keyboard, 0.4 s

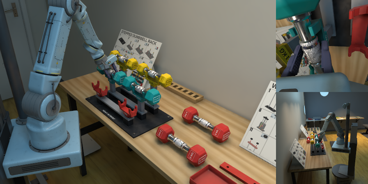R -165 590 1295, 37 93 6, -75 34 -56, 41. Base. Camera 745, -1 47 88, 100 2 0

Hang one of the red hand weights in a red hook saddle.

> a5 r13
